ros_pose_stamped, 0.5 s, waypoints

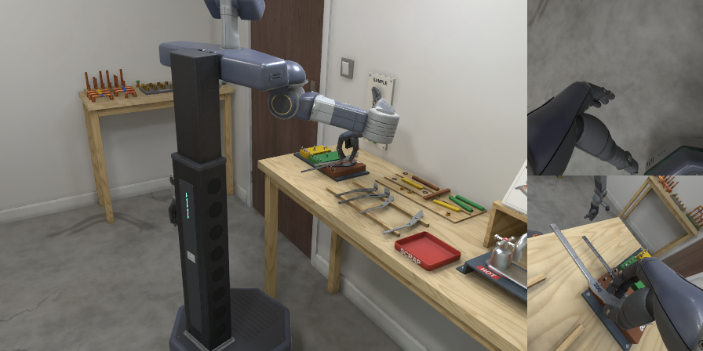R 418 -217 947, -1 1 -100, -13 99 1, 14, tips 15 32 124, 24 61 125, 6 61 125, -10 43 56, -22 42 51. L 108 468 496, -9 -47 -88, -15 -87 48, 96, tips 15 12 123, 21 -106 124, 4 -106 125, -13 -107 122, -28 -104 102. Base. Camera -947 -1185 1612, 63 66 -41, 72 -69 0
right_pose: {position: {x: 0.4185, y: -0.2168, z: 0.9472}, orientation: {x: 0.065, y: -0.998, z: -0.006, w: 0.004}}
right_gripper: {position: 0.0142}
right_thumb: {thumb_x: 0.0154, thumb_y: 0.0316, thumb_z: 0.1243}
right_index: {index_x: 0.0240, index_y: 0.0608, index_z: 0.1251}
right_middle: {middle_x: 0.0061, middle_y: 0.0609, middle_z: 0.1252}
right_ring: {ring_x: -0.0099, ring_y: 0.0430, ring_z: 0.0559}
right_little: {little_x: -0.0218, little_y: 0.0417, little_z: 0.0506}
left_pose: {position: {x: 0.1075, y: 0.4682, z: 0.4959}, orientation: {x: 0.966, y: -0.082, z: -0.026, w: 0.245}}
left_gripper: {position: 0.0960}
left_thumb: {thumb_x: 0.0151, thumb_y: 0.0120, thumb_z: 0.1231}
left_index: {index_x: 0.0211, index_y: -0.1057, index_z: 0.1242}
left_middle: {middle_x: 0.0040, middle_y: -0.1062, middle_z: 0.1253}
left_ring: {ring_x: -0.0125, ring_y: -0.1069, ring_z: 0.1215}
left_little: {little_x: -0.0281, little_y: -0.1044, little_z: 0.1022}
base: {forward: 0.0000, left: 0.0000, turn_left: 0.000}

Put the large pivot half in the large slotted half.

right_pose: {position: {x: 0.4367, y: -0.1668, z: 0.9248}, orientation: {x: 0.065, y: -0.998, z: -0.011, w: 0.003}}
right_gripper: {position: 0.0001}
right_thumb: {thumb_x: 0.0172, thumb_y: 0.0488, thumb_z: 0.1184}
right_index: {index_x: 0.0226, index_y: 0.0529, index_z: 0.1224}
right_middle: {middle_x: 0.0055, middle_y: 0.0523, middle_z: 0.1213}
right_ring: {ring_x: -0.0100, ring_y: 0.0432, ring_z: 0.0558}
right_little: {little_x: -0.0213, little_y: 0.0413, little_z: 0.0509}
left_pose: {position: {x: 0.1075, y: 0.4681, z: 0.4956}, orientation: {x: 0.965, y: -0.082, z: -0.026, w: 0.246}}
base: {forward: -0.0003, left: -0.0001, turn_left: 0.000}
